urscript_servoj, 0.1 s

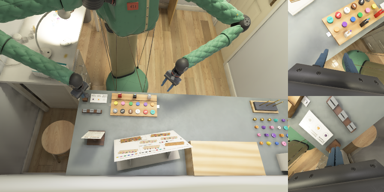R joints 60 93 -105 135 55 -58 16, 359 -481 85, 0 0 -100, 58 -81 0, 2. L joints 64 52 -99 130 50 -51 15, 523 76 120, 16 -44 -88, -94 -34 0, 49. Torso joints 838. Base. Camera 918 -396 1143, -34 26 -90, 41 91 10
servoj([1.0421, 1.6234, -1.8372, 2.3520, 0.9609, -1.0137, 0.2842]) # right
rq_move(251) # right
servoj([1.1094, 0.9120, -1.7252, 2.2740, 0.8734, -0.8974, 0.2705]) # left
rq_move(141) # left
set_torso([0.838])
set_base([0.000, 0.000, 0.0000])

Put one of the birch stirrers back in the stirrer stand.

servoj([1.0391, 1.6202, -1.8390, 2.3487, 0.9568, -1.0102, 0.2867]) # right
rq_move(245) # right
servoj([1.1093, 0.9119, -1.7252, 2.2742, 0.8724, -0.8978, 0.2708]) # left
set_base([0.000, 0.000, 0.0002])
